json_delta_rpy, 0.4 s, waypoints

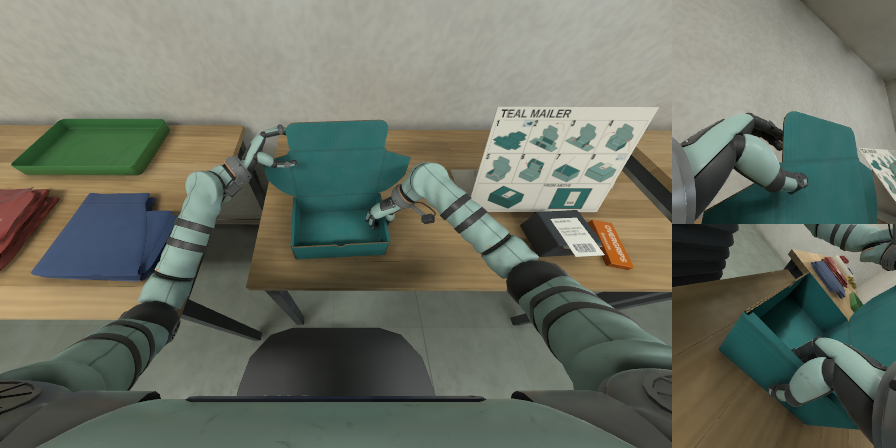R 469 -130 30, 1 -9 -100, -1 100 -9, 4, tips 12 28 105, 18 44 99, 3 46 99. L 545 101 246, 19 -94 -28, -75 5 -67, 45, tips 13 -11 105, 18 -69 105, 4 -68 105. Base. Head 0 52. Camera 118 0 595, 53 0 -84, 0 -100 0

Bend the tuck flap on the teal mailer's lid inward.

{"right": {"position": {"x": -0.3, "y": -0.5, "z": -8.0}, "rotation": {"roll": 0.1, "pitch": 0.3, "yaw": 0.0}, "grip": 0.00, "thumb": {"thumb_x": 3.7, "thumb_y": 20.9, "thumb_z": -8.6}, "index": {"index_x": -0.7, "index_y": -6.4, "index_z": -3.0}, "middle": {"middle_x": 0.8, "middle_y": -6.5, "middle_z": -3.0}}, "left": {"position": {"x": -1.9, "y": -6.9, "z": 2.1}, "rotation": {"roll": 3.9, "pitch": -13.0, "yaw": -2.4}, "thumb": {"thumb_x": 0.1, "thumb_y": 0.3, "thumb_z": 0.0}, "index": {"index_x": 0.0, "index_y": 0.3, "index_z": -0.4}, "middle": {"middle_x": -0.1, "middle_y": -0.8, "middle_z": 0.1}}, "base": {"forward": 0.1, "left": 0.1, "turn_left": 0.0}}
